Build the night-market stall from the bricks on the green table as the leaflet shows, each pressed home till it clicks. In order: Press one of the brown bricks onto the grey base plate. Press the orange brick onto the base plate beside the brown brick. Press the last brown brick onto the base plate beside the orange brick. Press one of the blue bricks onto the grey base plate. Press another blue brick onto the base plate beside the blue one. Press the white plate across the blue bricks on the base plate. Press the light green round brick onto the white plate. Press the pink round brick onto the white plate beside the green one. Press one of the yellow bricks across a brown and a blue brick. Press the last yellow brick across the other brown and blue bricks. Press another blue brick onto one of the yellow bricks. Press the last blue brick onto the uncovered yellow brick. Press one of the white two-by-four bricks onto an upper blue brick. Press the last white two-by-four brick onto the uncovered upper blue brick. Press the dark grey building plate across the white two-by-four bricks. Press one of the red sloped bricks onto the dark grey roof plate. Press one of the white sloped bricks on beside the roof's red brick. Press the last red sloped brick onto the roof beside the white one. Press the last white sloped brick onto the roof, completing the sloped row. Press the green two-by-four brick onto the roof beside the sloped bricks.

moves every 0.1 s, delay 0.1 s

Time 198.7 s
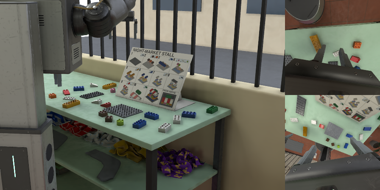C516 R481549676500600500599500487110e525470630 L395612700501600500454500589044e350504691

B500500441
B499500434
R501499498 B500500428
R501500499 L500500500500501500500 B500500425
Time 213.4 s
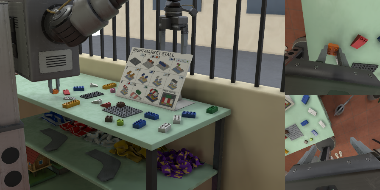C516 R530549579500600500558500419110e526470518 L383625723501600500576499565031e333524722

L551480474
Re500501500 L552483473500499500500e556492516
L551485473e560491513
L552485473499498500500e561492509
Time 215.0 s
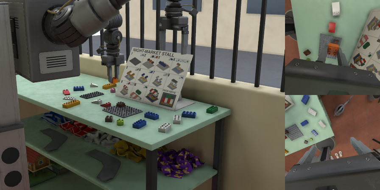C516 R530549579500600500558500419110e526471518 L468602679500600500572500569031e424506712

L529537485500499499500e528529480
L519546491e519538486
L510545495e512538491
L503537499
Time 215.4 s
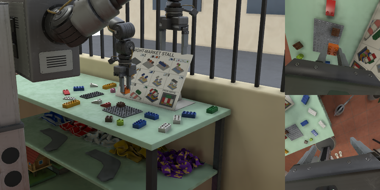C516 R530549579500600500558500419110e526471518 L482618672500600500571500570031e438521702

L500523501
L499509500500500500500
hold
hold
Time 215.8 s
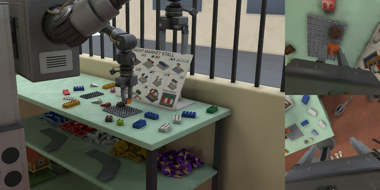C516 R530549579500600500558500419110e526471518 L482626672500600500571500570031e438526701

hold
L500506501
L500511501
L500513500
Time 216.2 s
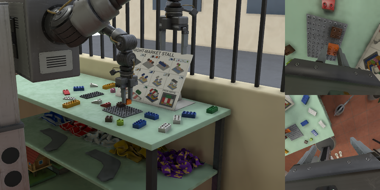C516 R530549579500600500558500419110e526471518 L482628672500600500571500570031e439527701

L500510500
L500507500
L500505500
L499504500
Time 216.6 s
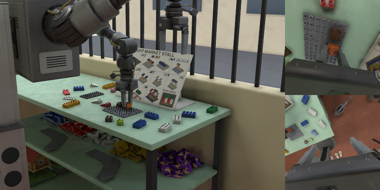C516 R530549579500600500558500419110e526471518 L482631672500600500571500570031e439529700

L499504500
L500507500
L500511500
L500514500
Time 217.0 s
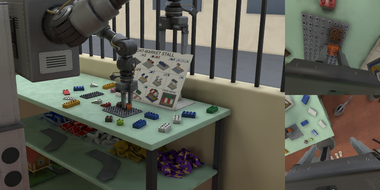C516 R530549579500600500558500419110e526471518 L482633672500600500571500570031e439531700

L500515500
hold
hold
L500506500
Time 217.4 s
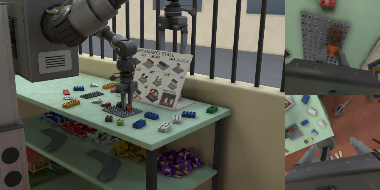C516 R529549579500600500558500419110e526471518 L482634672500600500571500570031e439532699

L500500500
L500499500
hold
L499498500
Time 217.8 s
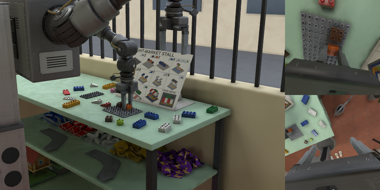C516 R530549579500600500558500419110e526471518 L482634672500600500571500570031e439532700

hold
hold
hold
L500500500500499500513
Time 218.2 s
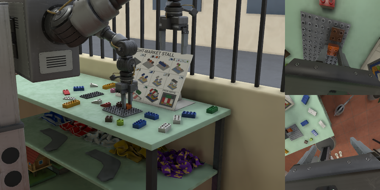C516 R530549579500600500558500419110e526471518 L482633672500600500571500570031e439531700

hold
L500500500500500500500
hold
L500498500
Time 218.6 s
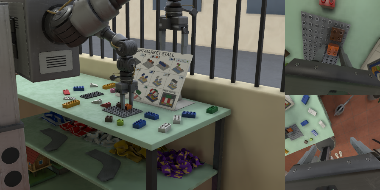C516 R530549579500600500558500419110e526471518 L482633672500600500571500570044e439531700

L500489500
L499479498500501500500
L495474491500506500500e500478502
L491474482500511500500
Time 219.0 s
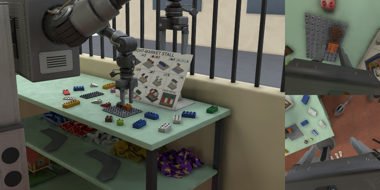C516 R530549579500600500558500419110e526471518 L482628671500600500572500569044e438528701

L486483471500518500500
L483492463500523500500
L481498459500525501500
L481500459500525501500
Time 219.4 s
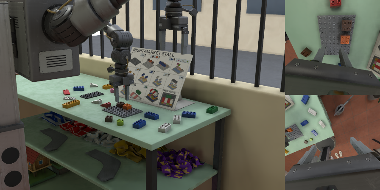C516 R530549579500600500558500419110e526471518 L476621658501600500588499547044e440522699

L480501459500525500500
L480501459500526500500e517501478
L481503460500525500500e518502475
L483506464500522500500e516504477
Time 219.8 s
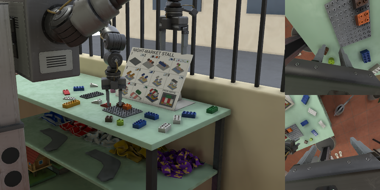C516 R530549579500600500558500419110e526471518 L468622641500600501599500511044e447522691

L488510475499515501500e511508482
L493513486499509501500
L497509494
hold
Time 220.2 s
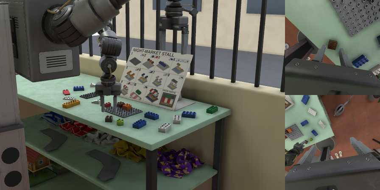C516 R530549579500600500558500419110e526471518 L463626631500600500600500490044e452525683

L500500500
hold
L500501500
L500507500
L500513500500501500500
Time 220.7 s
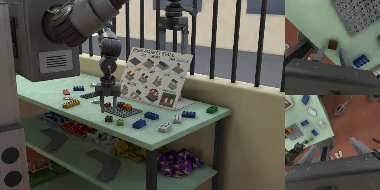C516 R530549579500600500558500419110e526471518 L463626631500600500600500491044e452526683

L500517500
L500517501
L500514500
L500508500
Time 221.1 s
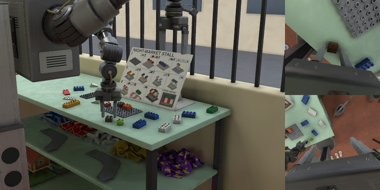C516 R530549579500600500558500419110e526471518 L463634631499600500599500490044e452533682

hold
hold
hold
L500500500500500500460
L500500500500500500460
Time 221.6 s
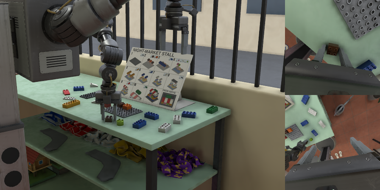C516 R530549579500600500558500419110e526471518 L463635631500600500599500490044e452534682

L500500500500500500460
L500500500500500500460
hold
hold
L500494500
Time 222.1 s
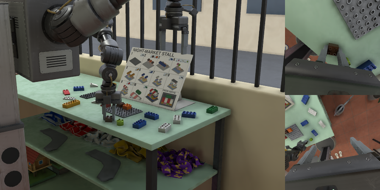C516 R530549579500600500558500419110e526471518 L463635631500600500599500490031e452534682

L501485501500499500500
L505478506500495500500
L512476515500488500500
L519480524500482500500
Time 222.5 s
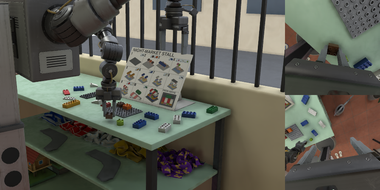C516 R530549579500600500558500419110e526471518 L464630632500600500600500493031e452529683

L525487529500478500500
L527493531500475500500e493491512
L528495532501475500500
L528495532501475499500
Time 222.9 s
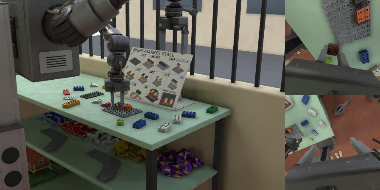C516 R530549579500600500558500419110e526471518 L475624645500600500596500528031e447523690

L528494532500475499500
L526497531500476500500
L523501528500478500500
L518506521500483500500
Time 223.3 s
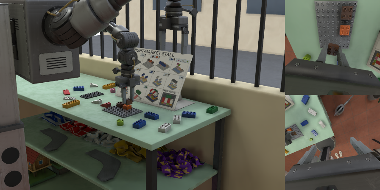C516 R530549579500600500558500419110e526471518 L487622659500600500580501560031e446524693

L511512512500490499500
L504512505501496499500
hold
L500501500500500500500
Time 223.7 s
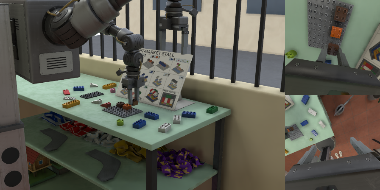C516 R530549579500600500558500419110e526471518 L491626663500600500571500570031e446527693

hold
hold
Re503496501 L499505500
L499511500
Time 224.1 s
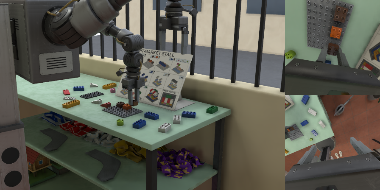C516 R530549579500600500558500419110e526471518 L491626663500600500571500570031e446528692

L500513500
L499512500
L500507500
L500504500500499500500
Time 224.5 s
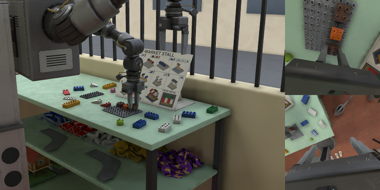C516 R530549579500600500558500419110e527470518 L491631663500600500571500570031e446531691

L500503500
L500504500
L500507500
L500510500
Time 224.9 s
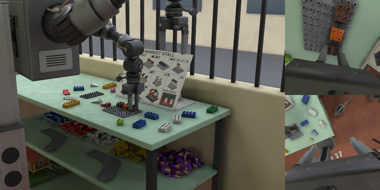C516 R530549579500600500558500419110e527470518 L491633663500600500571500570031e446532691

L500515500
L500518500
hold
L500511500
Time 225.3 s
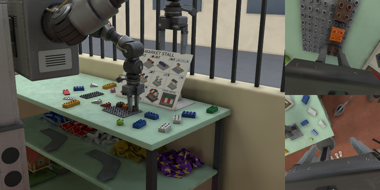C516 R529549579500600500558500419110e527470518 L491634663500600500571500571032e446533690

L500505500
L500499500
L500497500
hold
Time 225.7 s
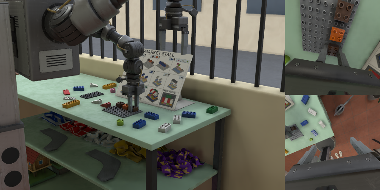C516 R530549579500600500558500419110e527470518 L491634663500600500571500571031e446533691

hold
hold
hold
hold
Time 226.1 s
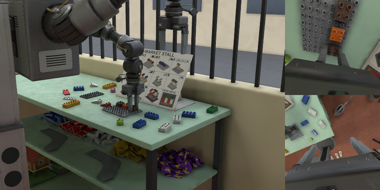C516 R530549579500600500558500419110e526470518 L491633663500600500571500571031e446533691

L500501500
L500502500
hold
hold
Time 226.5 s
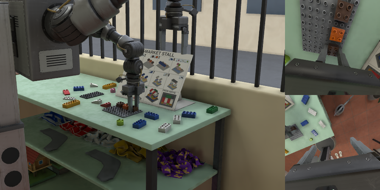C516 R530549579500600500558500419110e527470518 L491634663500600500571500571031e446533691

hold
L500500500500500500513
hold
hold
hold
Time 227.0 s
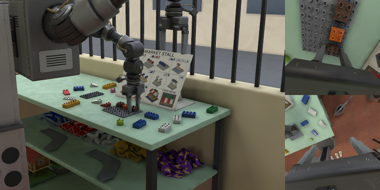C516 R530549579500600500558500419110e527470518 L491634663500600500571500571044e446533691

L499494500
L499484500
L495477506500499500500
L487476514500496500500
L478479526500492500500e478483528
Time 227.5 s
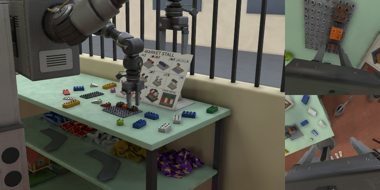C516 R530549579500600500558500419110e527470518 L490629664500600500570500571044e445529693

L469486537500489500500e470486534
L463492544500488500500e461491538
L461496545499487501500e458495536
L462497545499487501500e458495532
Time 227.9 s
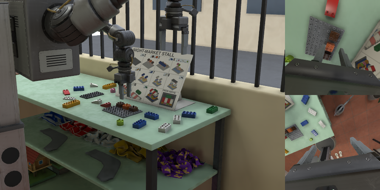C516 R530549579500600500558500419110e526470518 L476622681501600500558499582044e428523710

L462499546500486500500
L461501545500487500500
L461501545500487500500
L461500546500486501500
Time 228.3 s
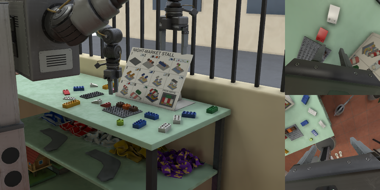C516 R530549579500600500558500419110e526470518 L462621697501600500543500590044e413523720

L462500545500487501500e458497516
L463500544500487500500e457497513
L463500544501487500500e458497510
L462500546501486500500e460497508
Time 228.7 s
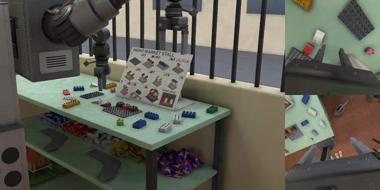C516 R530549579500600500558500419110e526471518 L445622717500600499524501597044e394522727

L461501546500487500500
L461501545500487500500
L463500545500487500500
L463501544500487500500
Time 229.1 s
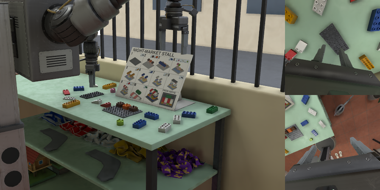C516 R530549579500600500558500419110e526471518 L429622736500600500504500600044e377522730

L462501545500486500500e478499501
L463503544501487501500
L465505542501488500500
L471508533500490500500
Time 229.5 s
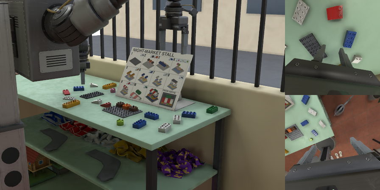C516 R530549579500600500558500419110e526470518 L413622755500600500485500599044e367522730

L481510523500493500500
L491509511
L497504504501499500500
hold
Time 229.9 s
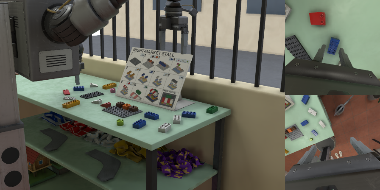C516 R530549579500600500558500419110e526470518 L404626766501600499474501597044e366525729

hold
hold
hold
L502504501500502501500
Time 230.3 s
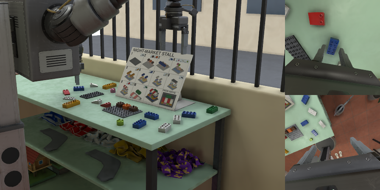C516 R530549579500600500558500419110e526470518 L404626766501600500474500597044e365525729

L504506501500503501500
L504507501500503500500
L503508502
L501513501500502500500
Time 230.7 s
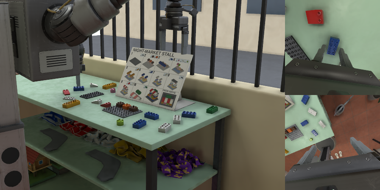C516 R530549579500600500558500419110e526470518 L405629767500600500478500597044e368527729

L500516500500501500500
L500513500
L500508500
hold
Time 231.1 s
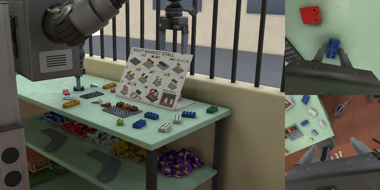C516 R530549579500600500558500419110e526470518 L405635767500600500478500598044e370530729

hold
hold
L500500500500500500460
L500500500500500500460
L500500500500500500460
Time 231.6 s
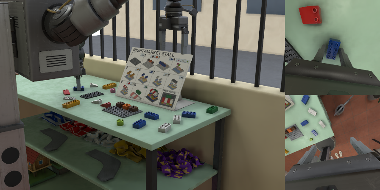C516 R530549579500600500558500419110e526470518 L405635767500600500478500598044e371531729

L500500500500500500466
hold
hold
L501493499
L502482497500501500500
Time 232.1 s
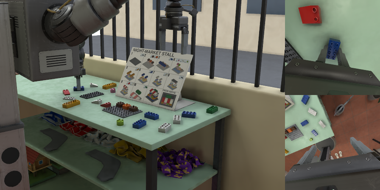C516 R530549579500600500558500419110e526470518 L405635767500600500478500598031e370530729

L507474487500504500500
L515471473500508500500e490477501
L524476460500511500500
L529483451500513500500
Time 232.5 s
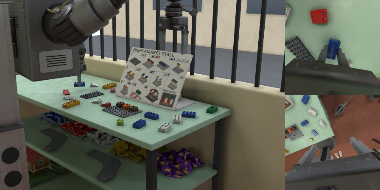C516 R530549579500600500558500419110e526471518 L410624759500600500486500599031e366522730

L531492447500515500500
L531497448499516500500
L532499447499516500500
L531500447499515500500e530498500
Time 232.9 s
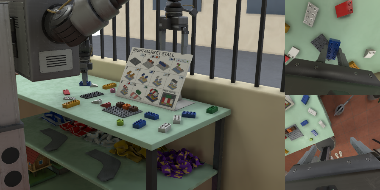C516 R530549579500600500558500419110e526471518 L422621740500600501506499600031e370521730

L531500446500515500500
L532499446500515500500
L531500446499515500500
L531500447499515500500e545500491
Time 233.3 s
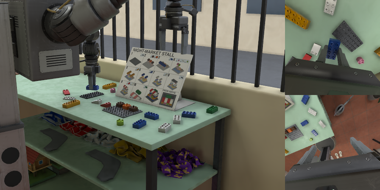C516 R530549579500600500558500419110e526470518 L435621717500600501527499596031e384521729

L531500447500515500500
L532499447500515500500
L531500447500515500500
L532500447499516500500
